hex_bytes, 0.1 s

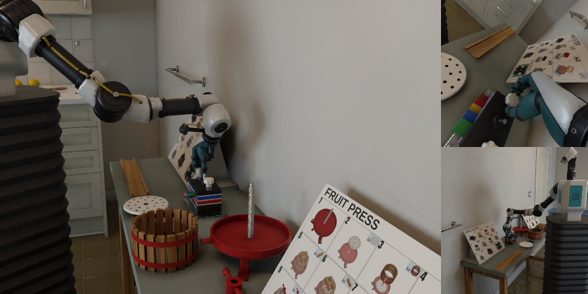R -60 480 1397, 0 100 0, -38 0 92, 28, tips 15 24 126, 24 67 126, 7 67 126, -10 40 66, -21 39 59. Base. Camera 596, 0 27 96, 100 -1 0

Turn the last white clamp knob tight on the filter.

8017F97FB803801863DD880983C7E37F88497EC8018587EC800800800800800800800800800
